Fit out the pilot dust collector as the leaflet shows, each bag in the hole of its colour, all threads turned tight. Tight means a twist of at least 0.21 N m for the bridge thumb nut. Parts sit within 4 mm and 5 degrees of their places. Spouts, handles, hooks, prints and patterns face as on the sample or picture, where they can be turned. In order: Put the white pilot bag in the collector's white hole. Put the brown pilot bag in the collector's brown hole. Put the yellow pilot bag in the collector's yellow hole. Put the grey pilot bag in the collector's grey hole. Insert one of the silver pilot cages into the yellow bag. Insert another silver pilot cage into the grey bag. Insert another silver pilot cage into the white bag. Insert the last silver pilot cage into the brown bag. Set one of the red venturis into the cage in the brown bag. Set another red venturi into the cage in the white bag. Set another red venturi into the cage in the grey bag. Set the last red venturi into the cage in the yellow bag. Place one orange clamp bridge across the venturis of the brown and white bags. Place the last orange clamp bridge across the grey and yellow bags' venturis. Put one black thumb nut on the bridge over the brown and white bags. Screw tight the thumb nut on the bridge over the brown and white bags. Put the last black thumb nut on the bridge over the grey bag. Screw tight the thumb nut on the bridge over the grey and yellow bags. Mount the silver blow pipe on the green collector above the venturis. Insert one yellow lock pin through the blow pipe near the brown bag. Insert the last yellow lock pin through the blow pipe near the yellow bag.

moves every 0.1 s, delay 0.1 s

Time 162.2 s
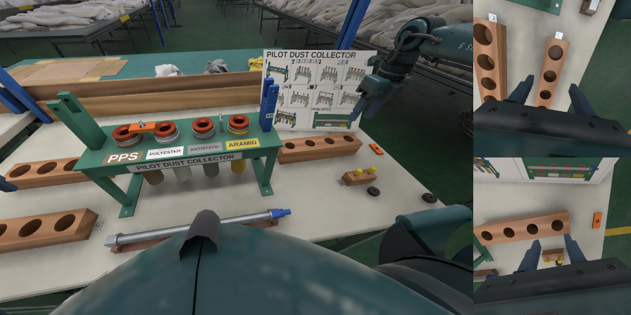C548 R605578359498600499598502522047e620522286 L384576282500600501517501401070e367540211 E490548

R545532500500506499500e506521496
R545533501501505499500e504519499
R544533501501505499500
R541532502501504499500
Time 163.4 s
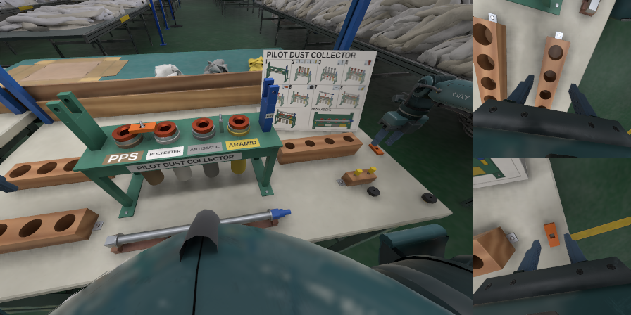C548 R640606360502600499600498507047e620535289 L384576282500600501517501401070e367540211 E490548

R501518499
R500516500
R500510501
hold
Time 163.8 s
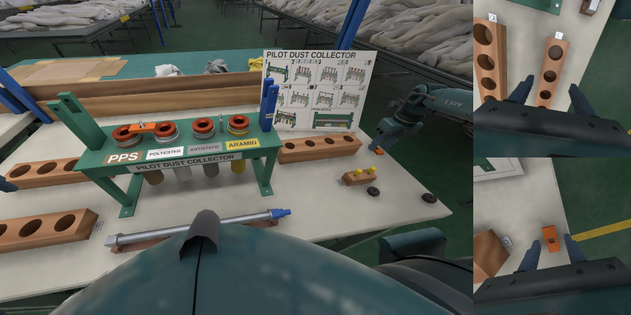C548 R641613359502600500600498509047e620537290 L384576282500600501517501401070e367540211 E490548

R500500500
R500499500500500500471
R500500500
hold
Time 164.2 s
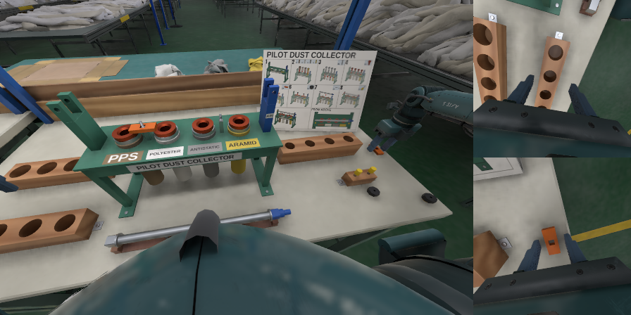C548 R641613359502600500600498509044e620537290 L384576282500600501517501401070e367540211 E490548

hold
hold
hold
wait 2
R499493499
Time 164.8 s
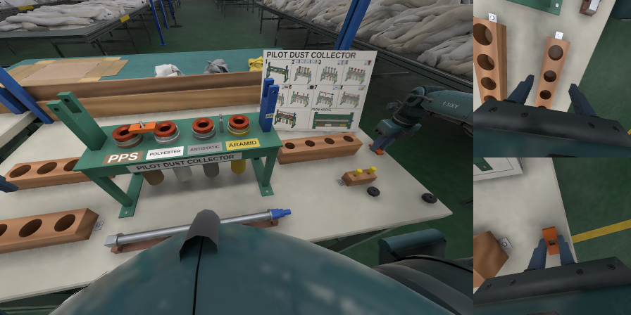C548 R641614359502600500600498509023e619537290 L384576282500600501517501401070e367540211 E490548

R497486499
R488479497500502500500
R478475496500503500500
R468469494500504500500
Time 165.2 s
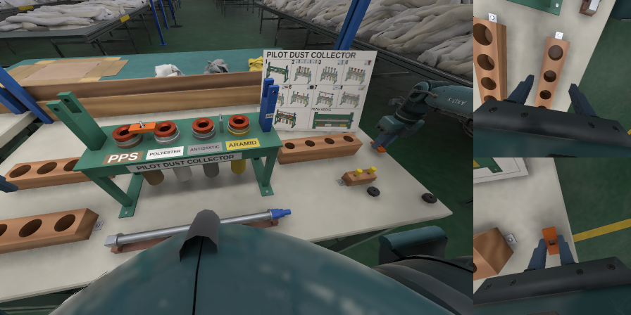C548 R639608359502600500600498508023e621535287 L384576282500600501517501401070e367540211 E490548

R462466493500505500500
R458465492500506500500e505487489
R457465492499507501500e503490492
R457465492499509501500e501492496
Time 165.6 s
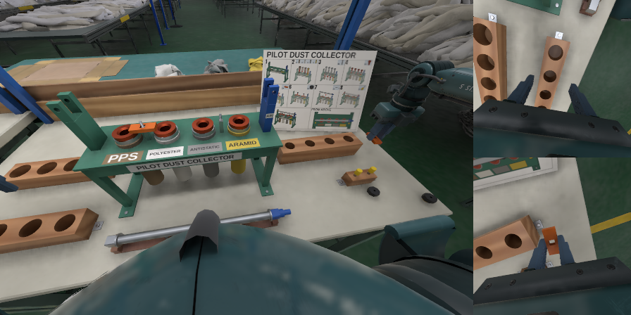C548 R623594356502600501600498501023e625530281 L384575282500600501517501401070e367540211 E490548

R458466491499510500500e499490499
R457466492499512500500
R456465492500513501500
R456466492500515501500
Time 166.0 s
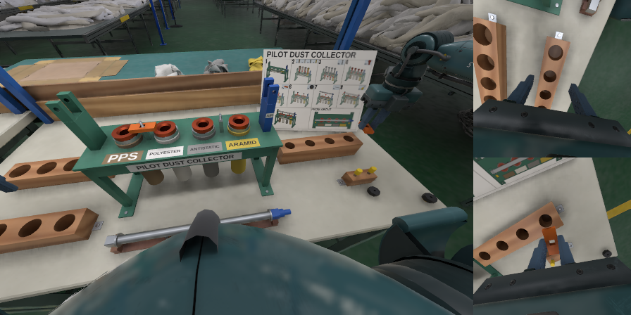C548 R605580353502600501599498486023e624526280 L384576282500600501517501401070e367540211 E490548

R456467492500516500500
R456467493499517500500
R456467493499518501500
R458468492500519501500e485478512
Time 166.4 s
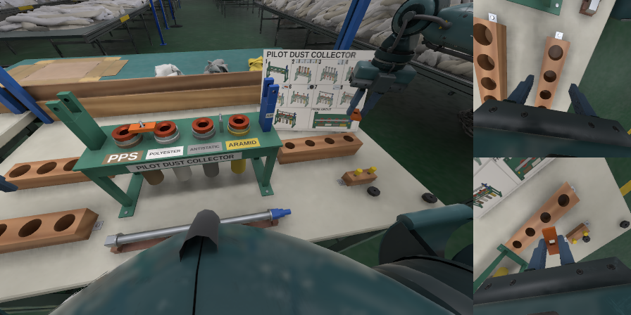C548 R586565350502600501593499464023e621521284 L384575282500600501517501401070e367540211 E490548

R458469492500519500500
R458470493500519500500
R458471493500520500500
R458471493500520500500
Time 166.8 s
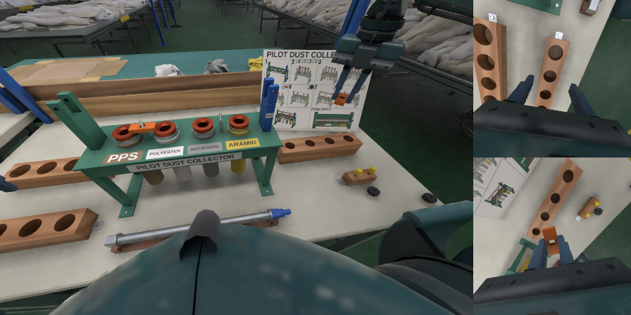C548 R568552347501600501580500439023e614511289 L384576282500600501517501401070e367540211 E490548

R456471493500519501500
R454471492500519501500e471473510
R453473491500518500500
R452475491500517500500
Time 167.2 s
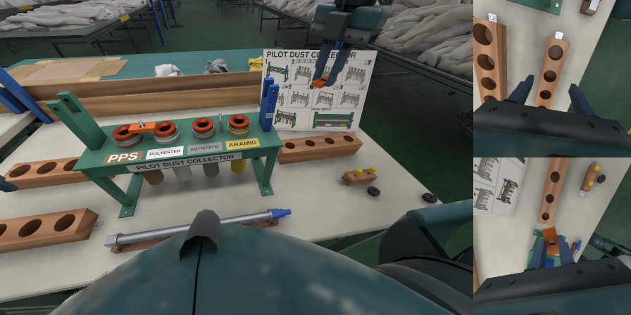C548 R549540344501600501559500419023e603501294 L384576282500600501517501401070e367540211 E490548

R450479491500516501500
R448484489500514501500
R447489488500513500500
R447496487500511500500
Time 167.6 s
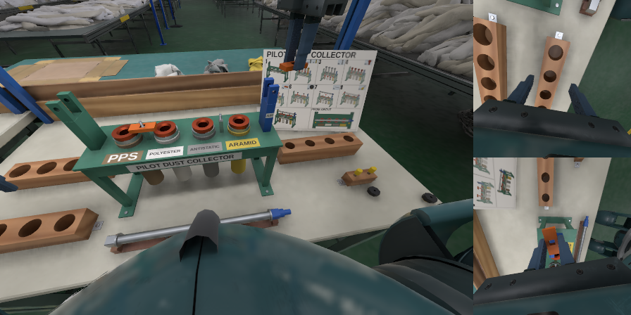C548 R527531340500600501539501408023e588492298 L384575282500600501517501401070e367540211 E490548

R448503485500510500500
R449512484500508501500e465491504
R452520485500507501500
R461529487500506500500
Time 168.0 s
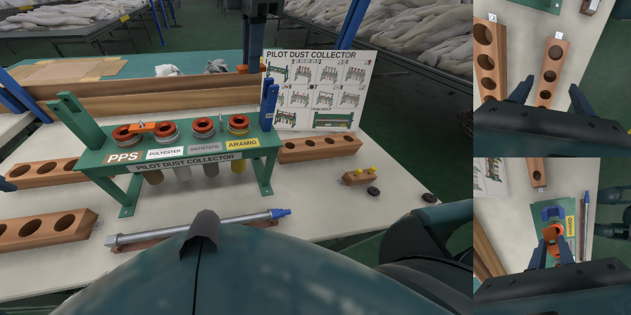C548 R505532333500600501525501403023e572487301 L384576282500600501517501401070e367540211 E490548

R471536490500505500500
R483533494500504501500
R493524497
R498512500
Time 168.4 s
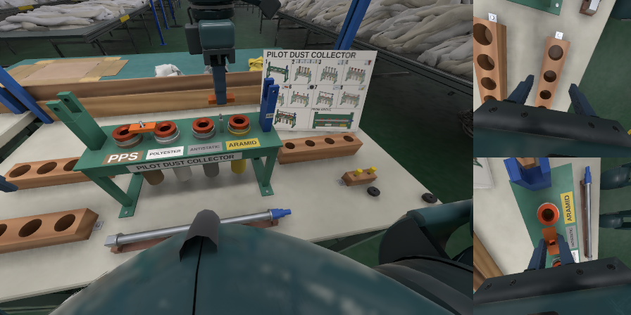C548 R492545329500600501518501402023e563488304 L384576282500600501517501401070e368540211 E490548

R500504500500500500500
hold
hold
hold
R500504501
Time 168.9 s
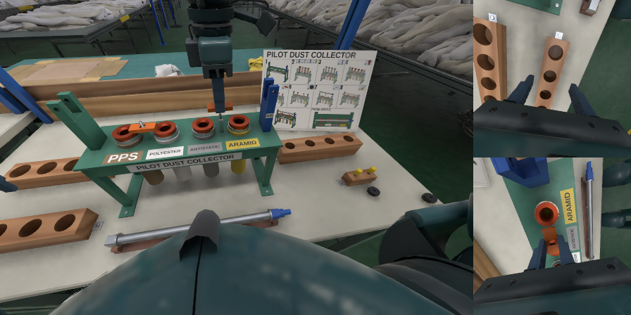C548 R491548329500600501517501401023e563489304 L384576282500600501517501401070e367540211 E490548

R499510502
R499513501
R500513500
R500512500
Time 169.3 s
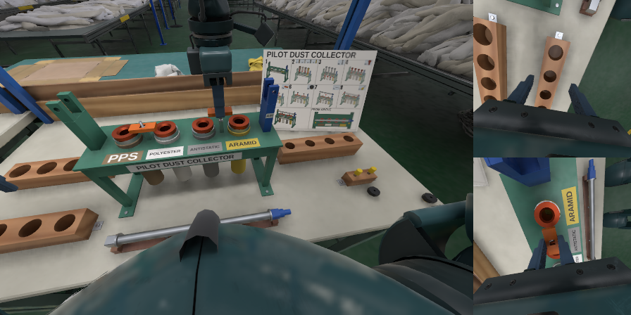C548 R491552329500600501517501401023e563490305 L384576282500600501517501401070e367540211 E490548

R500512500
R500511500
R500510500
hold
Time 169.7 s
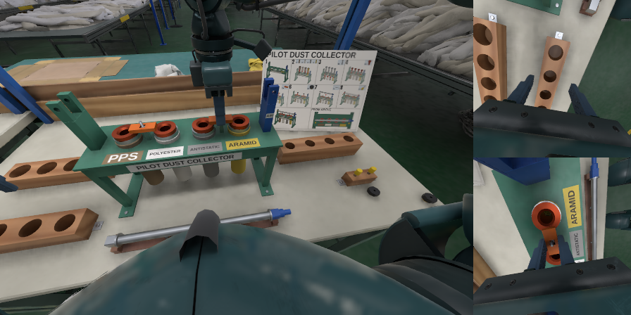C548 R491557329500600501517501401023e563492307 L384576282500600501517501401070e367540211 E490548

R500502500
R500501500
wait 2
R500501500500501500512
hold
R500501500500500500500
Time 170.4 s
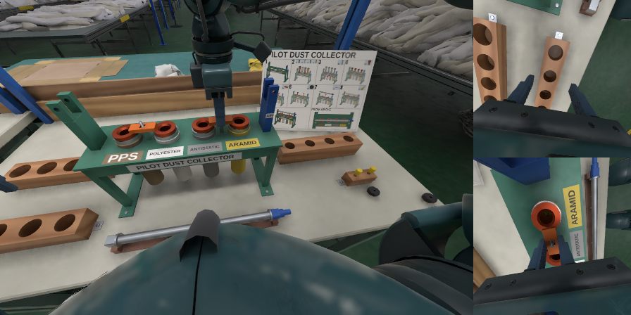C548 R491557329500600501517501401025e563492307 L384576282500600501517501401070e367540211 E490548

hold
R500496500
R500487500
R503479497500499500517
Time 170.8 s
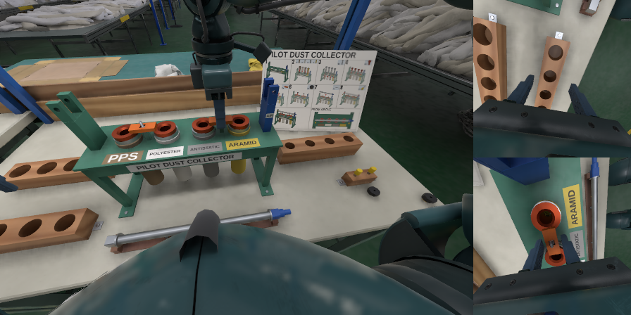C548 R491557329500600501517501401035e563492307 L384576282500600501517501401070e367540211 E490548

R508476492500497500500
R517475485500495500500
R528474479500494500500
R537476475500492500500
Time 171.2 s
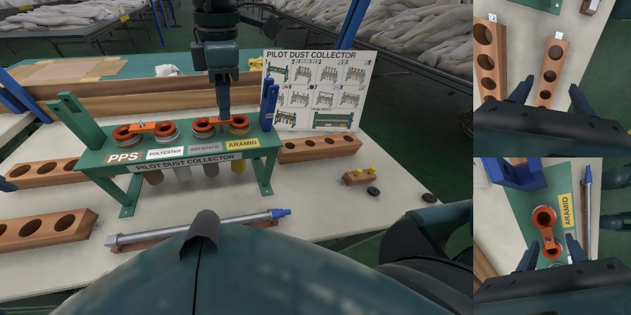C548 R495548326500600501520501402052e567489303 L384576282500600501517501401070e368540211 E490548

R543483474500490499500
R547493476500487499500
R549503480499485500500
R549511485499484500500e547518485
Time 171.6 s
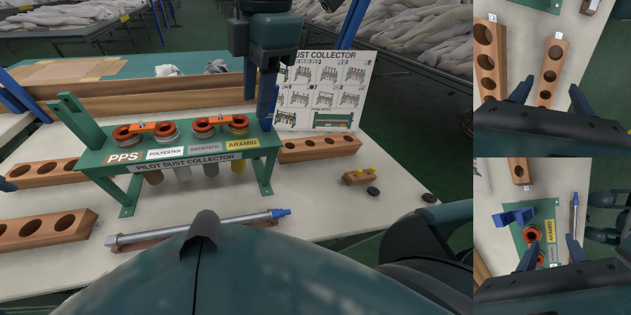C548 R512540316500600501534501406052e585488296 L384576282500600501517501401070e368540211 E490548

R546517489499482499500
R542519491500481499500 L500500500
R539520494500481500500
R536520496499482500500
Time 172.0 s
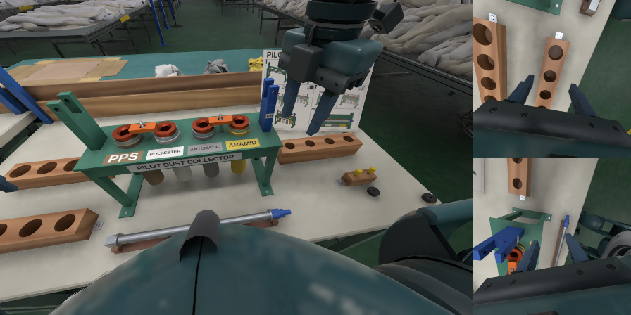C548 R531546310500600501557501418052e604498290 L384576282500600501517501401070e367540211 E490548

R534520497499482499500
R533519497500482499500
R532518498500481500500
R532519499500481500500
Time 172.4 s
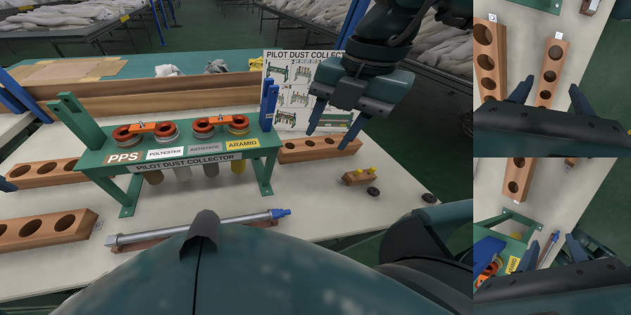C548 R546555309500600500577501436052e617510284 L384576282500600501517501401070e367540211 E490548

R532519500500482499500
R533519500500482499500
R534519500500481500500
R536520501500481500500
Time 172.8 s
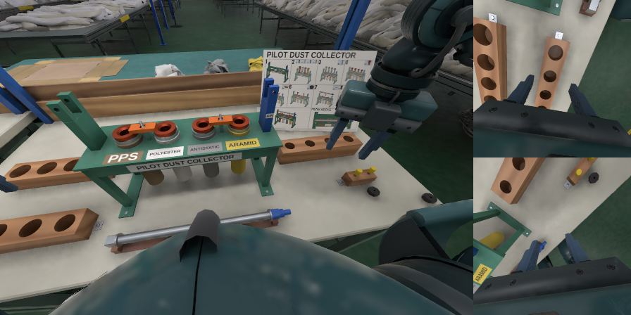C548 R560563308500600500591500459052e626523275 L384576282500600501517501401070e367540211 E490548

R537520502500481500500
R540522503500482499500
R544524504501482500500
R545526504500483500500e505530466
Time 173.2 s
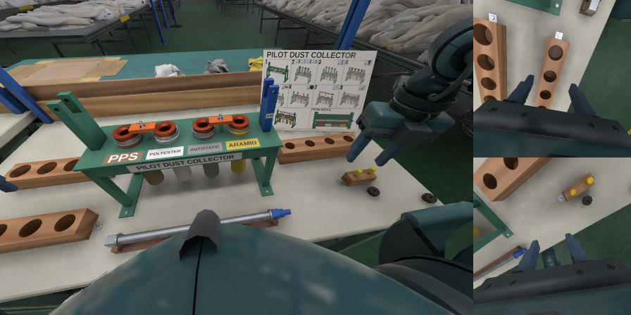C548 R576572309500600500599500485052e632536262 L384576282500600501517501401070e367540211 E490548

R545528504500484499500e502528470
R543530505500486499500
R541534505500489500500
R535539504501491500500
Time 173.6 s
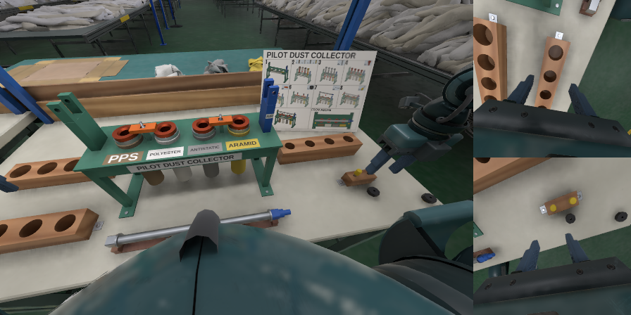C548 R596584311500600500600500508052e634548249 L384576282500600501517501401070e367540211 E490548

R527541504501493499500e500502483
R518537503500494499500
R509528502500496500500
R503517501501498500500
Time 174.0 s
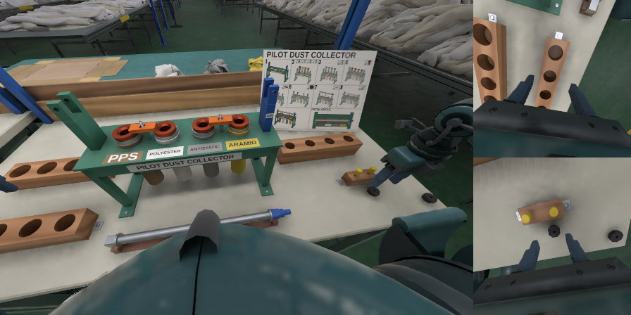C548 R608600312501600500598499519052e633549242 L384576282500600501517501401070e367540211 E490548

R500507500
R500502500
hold
R500500500
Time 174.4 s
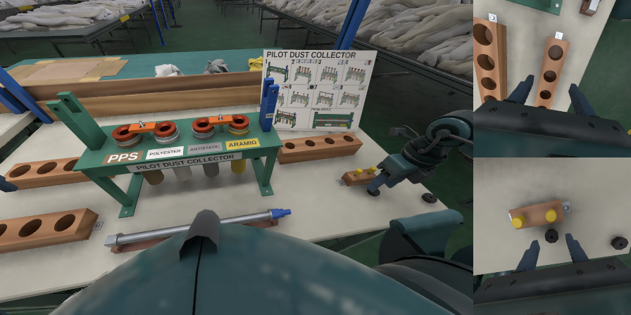C548 R609605312501600501598499521052e633549241 L384576282500600501517501401070e367540211 E490548

R499502500500502500500
R499505499500506500500
R500509499500507500500
R500511499500506501500
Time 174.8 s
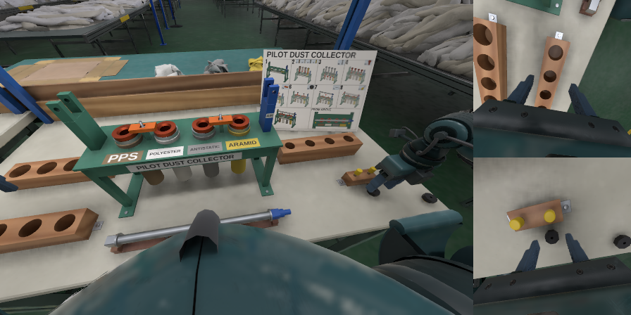C548 R608606312501600501599499516052e633549241 L384576282500600501517501401070e367540211 E490548

R500512500500504501500
R500512500500502500500
R500509500
R500505500
